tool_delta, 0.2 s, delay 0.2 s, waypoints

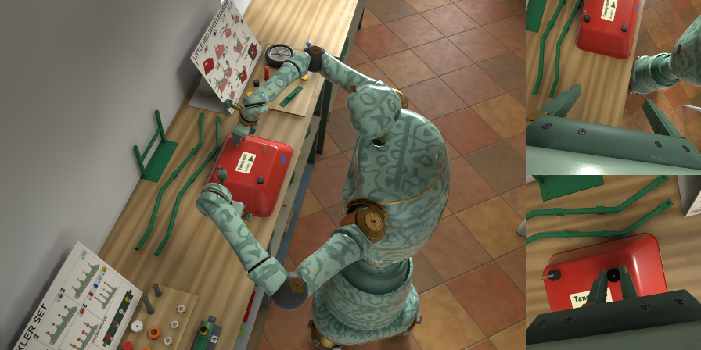R -92 1439 1225, -33 94 10, 29 0 96, 21. L -94 1283 812, 13 90 41, 95 0 -30, 110. Base. Camera 2391, 0 80 59, 100 0 0

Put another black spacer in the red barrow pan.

R491500524500499501479 L500500501 B500500500
